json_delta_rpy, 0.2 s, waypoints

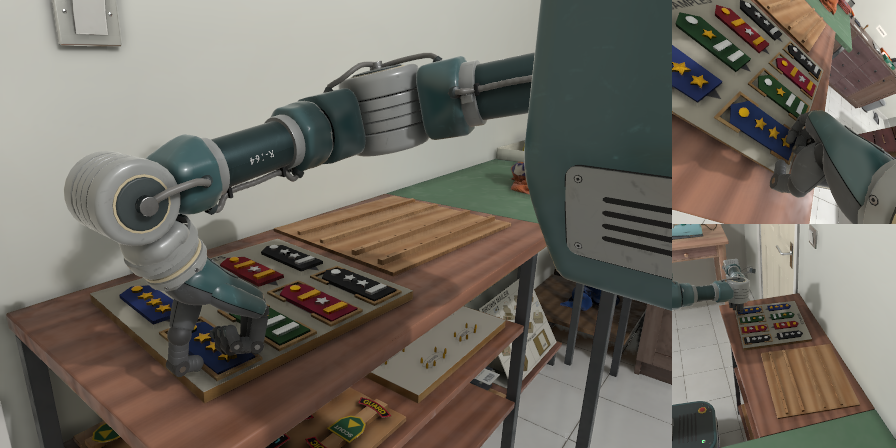R 395 177 866, 1 13 -99, 3 -99 -12, 15, tips 17 24 107, 18 66 101, 7 43 74, -10 41 66, -21 39 60. Base. Camera -37 399 1175, 70 -65 -30, -68 -73 -1

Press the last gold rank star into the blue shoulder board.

{"arm": {"position": {"x": -0.3, "y": 2.7, "z": -11.9}, "rotation": {"roll": 0.2, "pitch": 0.5, "yaw": 0.3}, "grip": 0.20, "thumb": {"thumb_x": -0.5, "thumb_y": -2.1, "thumb_z": 0.0}, "index": {"index_x": -2.5, "index_y": 8.0, "index_z": 10.0}, "middle": {"middle_x": 0.0, "middle_y": 0.0, "middle_z": 0.1}, "ring": {"ring_x": 0.0, "ring_y": 0.0, "ring_z": 0.1}, "little": {"little_x": 0.2, "little_y": 0.0, "little_z": 0.0}}, "base": {"forward": 0.1, "left": 0.2, "turn_left": 0.1}}
